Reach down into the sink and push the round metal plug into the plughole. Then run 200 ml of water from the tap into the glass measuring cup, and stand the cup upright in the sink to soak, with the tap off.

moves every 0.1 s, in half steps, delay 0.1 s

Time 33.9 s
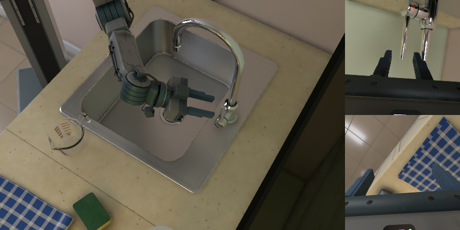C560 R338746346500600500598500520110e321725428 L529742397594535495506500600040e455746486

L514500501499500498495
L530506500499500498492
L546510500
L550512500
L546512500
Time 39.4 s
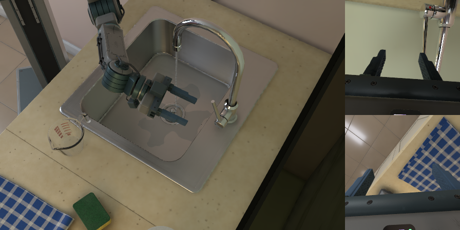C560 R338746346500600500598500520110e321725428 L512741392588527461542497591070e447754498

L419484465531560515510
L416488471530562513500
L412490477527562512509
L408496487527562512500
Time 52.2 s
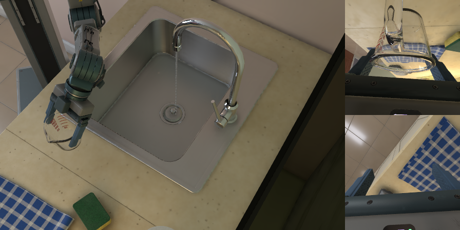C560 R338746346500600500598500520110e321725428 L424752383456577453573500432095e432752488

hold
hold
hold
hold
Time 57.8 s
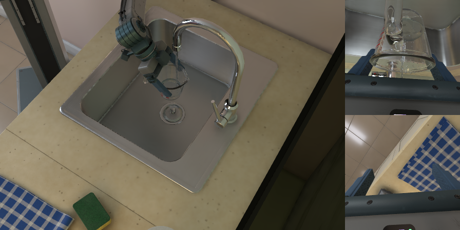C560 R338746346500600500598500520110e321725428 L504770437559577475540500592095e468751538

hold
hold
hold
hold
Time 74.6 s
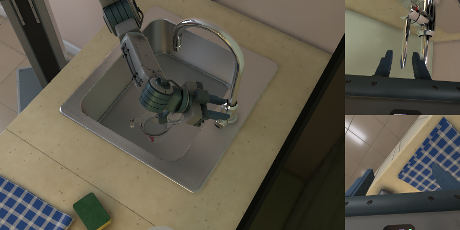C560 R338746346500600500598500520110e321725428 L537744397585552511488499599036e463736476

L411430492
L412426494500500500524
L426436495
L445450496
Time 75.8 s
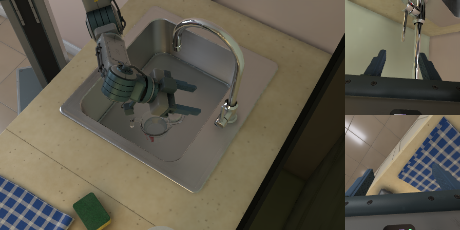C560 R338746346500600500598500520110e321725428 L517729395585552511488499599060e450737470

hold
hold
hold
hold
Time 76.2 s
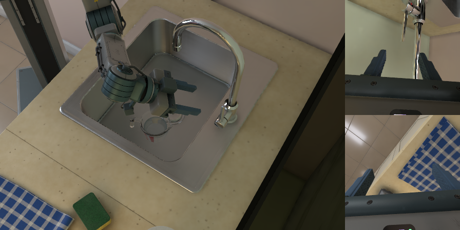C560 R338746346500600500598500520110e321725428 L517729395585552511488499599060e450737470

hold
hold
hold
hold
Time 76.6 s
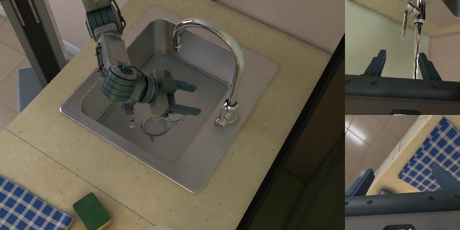C560 R338746346500600500598500520110e321725428 L517729395585552511488499599060e450737470

hold
hold
hold
hold
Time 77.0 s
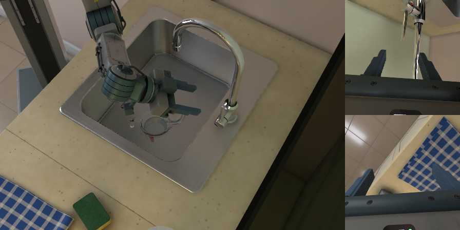C560 R338746346500600500598500520110e321725428 L517729395585552511488499599060e450737470

done
